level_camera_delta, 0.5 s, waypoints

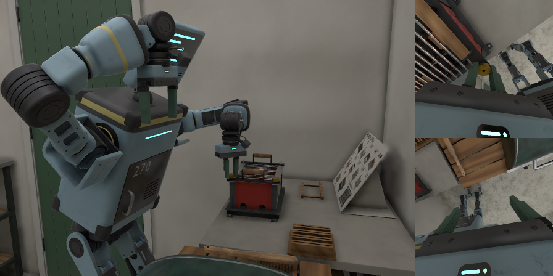R -118 90 823, 0 100 0, -41 0 -91, 110. L 86 370 1247, 0 100 0, -92 0 -38, 25. Base. Camera 532, 0 18 98, 100 2 0

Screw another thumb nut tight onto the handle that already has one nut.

R500500500 L501500500501620499475 B500500500
